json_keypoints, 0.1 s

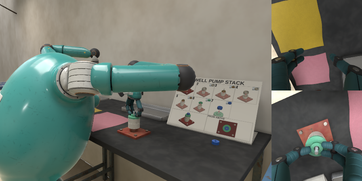R 347 -77 89, 1 1 -100, 2 100 1, 23, tips 0 -22 129, 12 19 131, -12 17 131. L 324 420 168, 0 0 -100, 100 0 0, 68, tips 0 43 145, 12 -42 146, -12 -42 146. Base. Camera -121 -859 356, 51 84 -15, 86 -52 1
{"right": {"points": [346.4, -78.2, 208.5, 346.8, -98.1, 88.2, 347.8, -55.4, 88.8], "thumb": [0.0, -21.8, 129.5], "index": [11.5, 18.9, 130.8], "middle": [-11.5, 17.1, 131.0]}, "left": {"points": [324.1, 420.7, 287.9, 367.7, 420.6, 167.7, 279.4, 420.2, 168.1], "thumb": [0.0, 43.3, 144.8], "index": [11.5, -42.3, 146.2], "middle": [-11.5, -42.0, 146.3]}, "base": [0.0, 0.0, 0.000]}

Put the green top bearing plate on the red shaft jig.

{"right": {"points": [346.5, -78.1, 219.5, 346.8, -101.8, 99.2, 347.9, -51.8, 99.8], "thumb": [0.0, -25.8, 129.4], "index": [11.5, 23.8, 130.8], "middle": [-11.5, 22.2, 131.0]}, "left": {"points": [324.0, 420.8, 288.4, 368.0, 420.7, 168.2, 278.9, 420.3, 168.6], "thumb": [0.0, 43.5, 144.8], "index": [11.5, -42.8, 146.2], "middle": [-11.5, -42.4, 146.3]}, "base": [0.0, -0.1, 0.000]}
